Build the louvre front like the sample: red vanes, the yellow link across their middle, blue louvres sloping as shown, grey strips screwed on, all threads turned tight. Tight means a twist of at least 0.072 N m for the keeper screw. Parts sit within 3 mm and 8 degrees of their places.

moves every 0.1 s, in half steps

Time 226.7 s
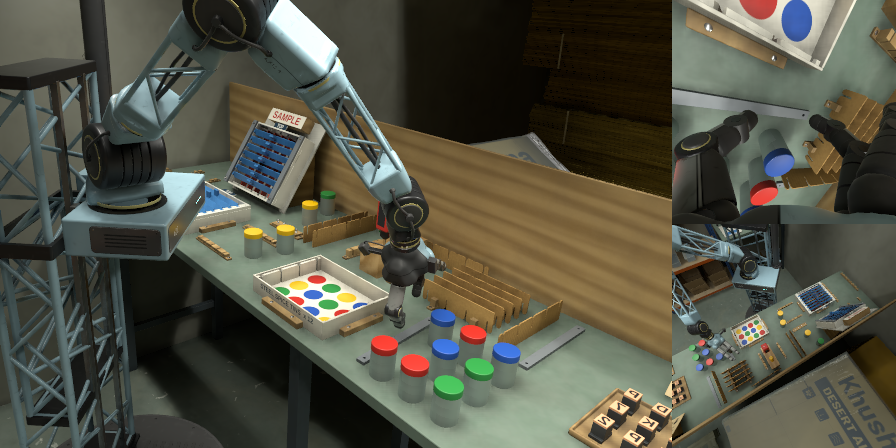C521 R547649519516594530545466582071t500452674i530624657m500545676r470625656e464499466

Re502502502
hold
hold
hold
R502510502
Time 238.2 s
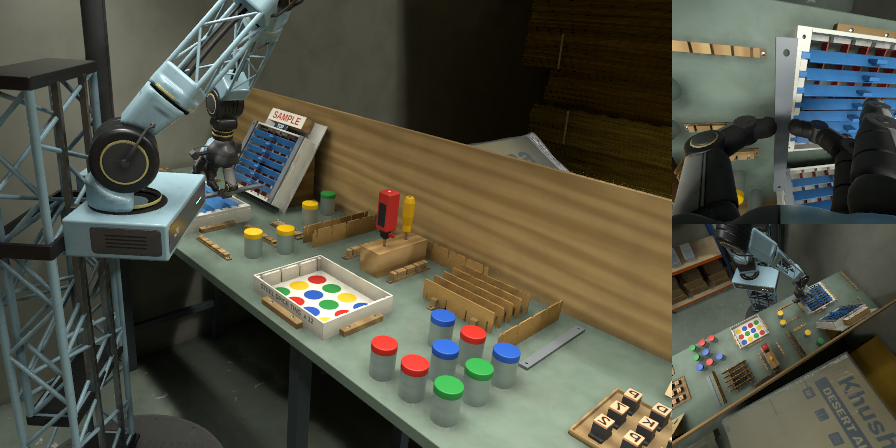C521 R414636649488599512434483573014t500479658i530608670m500515660r470594676e468484570

R412498566e467512583
R412500570e460514586
R413500578500500500500e458520588
R411498584500502500500e458526590
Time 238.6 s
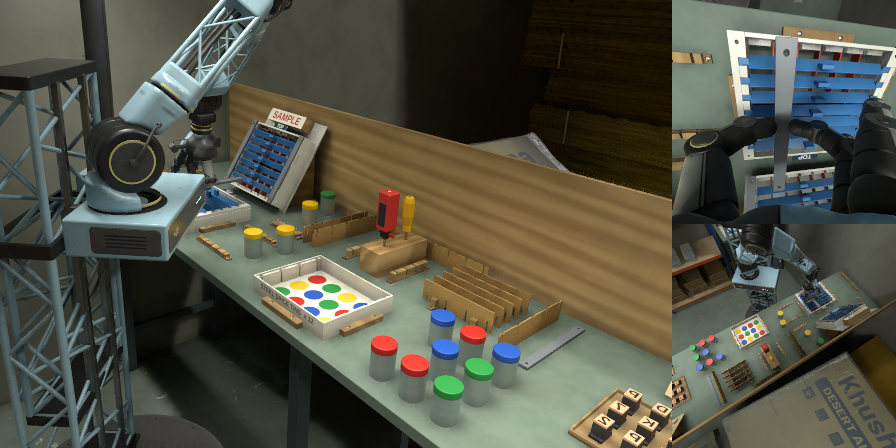C521 R395636665488599512434483574014t500479658i530608670m500515660r470594676e461488589

R408496591e456530592
R408498597e452536593
R405498605502502500500e446542593
R403498605e442548590
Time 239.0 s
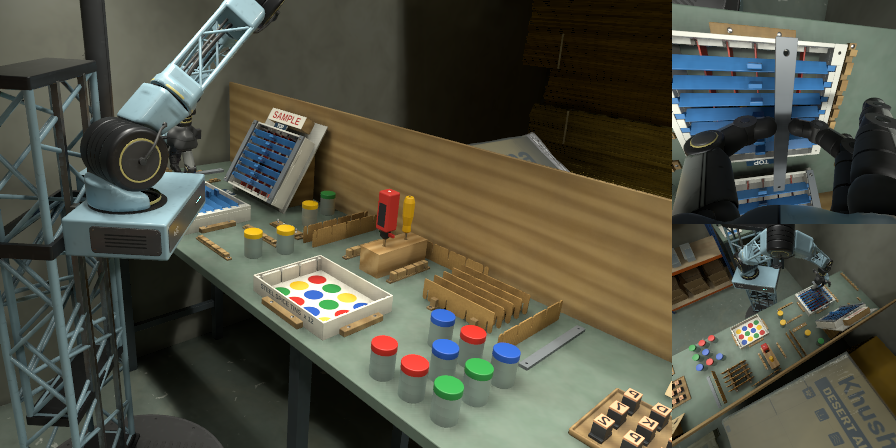C521 R375636686489599512435484575014t500479658i530608670m500515660r470594676e451497610

R420512588e447546579
R445534561e458544564
R473542533e474534543
R491538511e488522523
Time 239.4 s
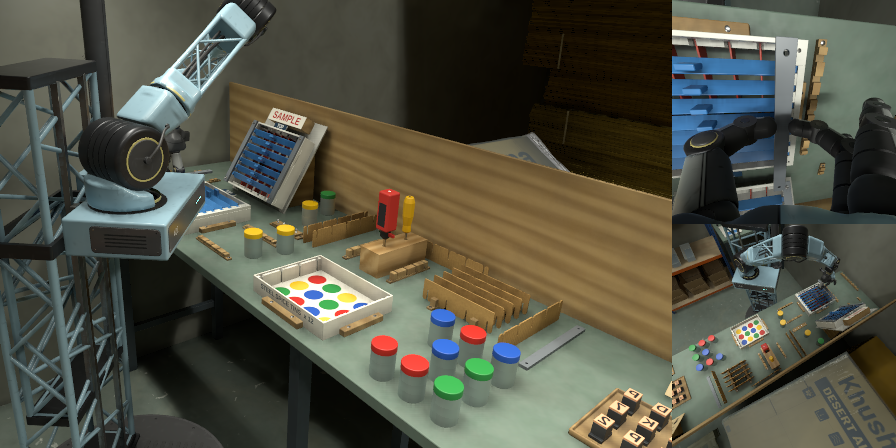C521 R365642698489599512435484575014t500479658i530608670m500515660r470594676e442506624

R500522500e497508508
Re500502502
hold
hold
R502500500
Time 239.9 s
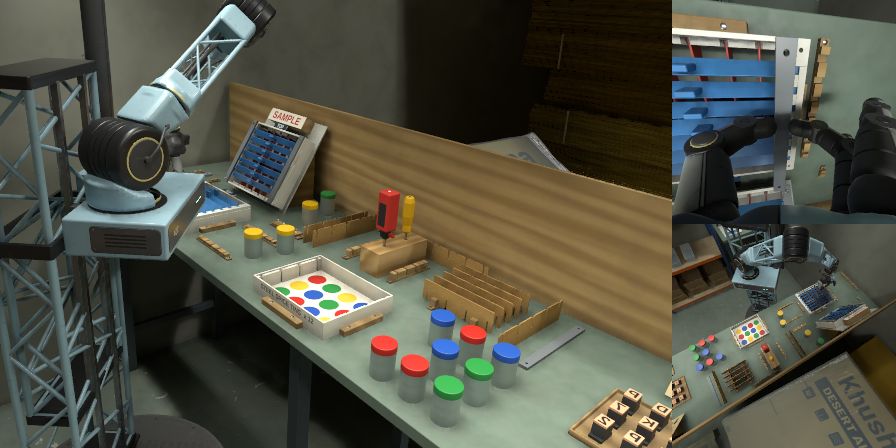C521 R365644698489599513435483574014t500479658i530608670m500515660r470594676e442507625

hold
hold
hold
hold
R492504505498500498500
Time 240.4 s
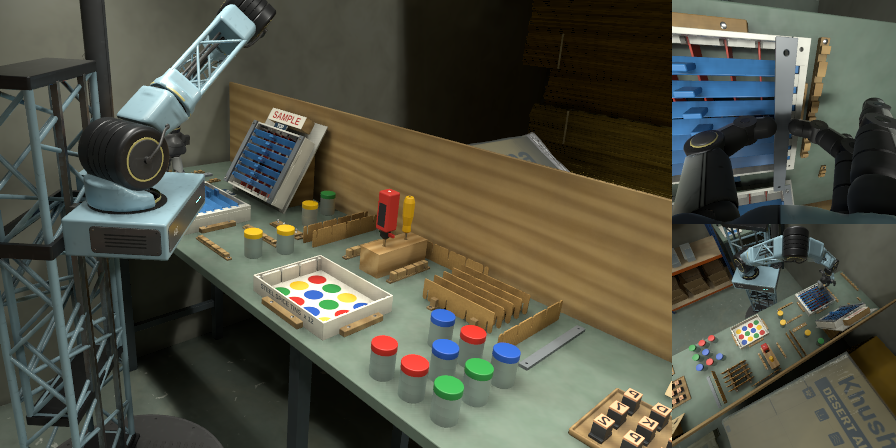C521 R365645698489599513435483574014t500479658i530608670m500515660r470594676e442508625

R483510512498500496500
R475516516496500496500
R474518518496500496500
R483516512498500496500
